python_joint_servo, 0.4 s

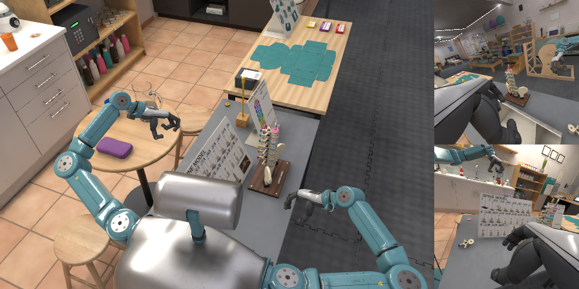R joints 92 72 -79 113 123 -59 -11, 430 -206 959, -34 33 -88, 63 78 5, 52, tips 15 13 124, 24 81 125, 6 80 125. L joints 118 72 -80 90 129 -78 -3, 492 310 1119, -20 -43 -88, -82 57 -9, 26, tips 16 -18 107, 16 -75 108, 6 -44 74. Torso joints 220. Base. Camera -270 -237 1988, 64 29 -71, 38 -92 -4
right.servo_j([1.613, 1.257, -1.372, 1.971, 2.145, -1.032, -0.184])
right.gripper.move(0.052)
right.move_thumb(0.015, 0.013, 0.124)
right.move_index(0.024, 0.081, 0.125)
right.move_middle(0.006, 0.080, 0.125)
left.servo_j([2.054, 1.258, -1.399, 1.567, 2.243, -1.353, -0.055])
left.gripper.move(0.026)
left.move_thumb(0.016, -0.018, 0.107)
left.move_index(0.016, -0.075, 0.108)
left.move_middle(0.006, -0.044, 0.074)
torso.move(0.220)
base.move(0.000, 0.000, 0.000)

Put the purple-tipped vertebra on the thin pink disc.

right.servo_j([1.613, 1.258, -1.372, 1.973, 2.143, -1.030, -0.184])
right.gripper.move(0.053)
right.move_thumb(0.015, 0.013, 0.125)
right.move_index(0.024, 0.080, 0.125)
right.move_middle(0.006, 0.081, 0.125)
left.servo_j([2.054, 1.259, -1.399, 1.569, 2.243, -1.354, -0.054])
left.move_thumb(0.016, -0.019, 0.107)
base.move(-0.019, -0.046, 0.240)
